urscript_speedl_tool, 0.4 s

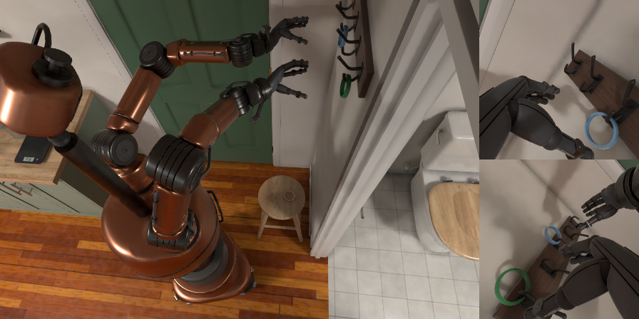R 110 708 619, 98 15 -9, 10 -1 100, 81, tips 13 -11 103, 18 88 105, 3 90 105, -11 90 102. L 131 699 818, 99 13 -11, -11 0 -99, 81, tips 13 10 103, 18 -88 105, 3 -90 105, -10 -90 102. Camera 2317, -9 88 47, 99 10 0

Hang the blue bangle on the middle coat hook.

speedl(in_tool([0.001, -0.001, -0.009, 0.00, 0.00, 0.00]), a=5) # right
rq_move(0) # right
set_thumb([0.000, 0.000, 0.000]) # right
set_index([0.000, 0.000, 0.000]) # right
set_middle([0.000, 0.000, 0.000]) # right
set_ring([0.000, 0.000, 0.000]) # right
speedl(in_tool([0.001, 0.000, -0.008, 0.00, 0.00, 0.00]), a=5) # left
rq_move(0) # left
set_thumb([0.000, 0.000, 0.000]) # left
set_index([0.000, 0.000, 0.000]) # left
set_middle([0.000, 0.000, 0.000]) # left
set_ring([0.000, 0.000, 0.000]) # left
